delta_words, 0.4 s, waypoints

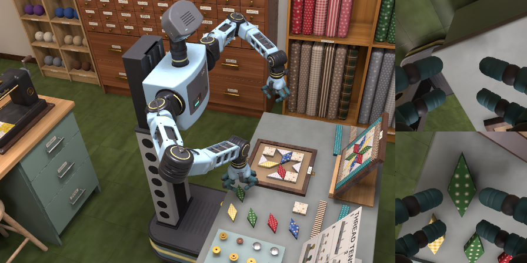R 49 1208 1071, 0 100 0, 99 0 10, 30, tips 19 -23 109, 19 23 110, -19 23 109, -19 -23 109. L 259 1164 1571, 0 100 0, 71 0 -71, 30, tips 19 23 109, 19 -23 109, -19 -23 109, -19 24 110. Base. Camera 1250, -6 64 76, 100 10 0

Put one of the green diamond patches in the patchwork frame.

R right 1 down 39 away 1 tipaway 0 open 1t500500500i500500500m500500500r500500500 L right 0 tipaway 0 open 1t500500500i500500500m500500500r500500500 B500500500
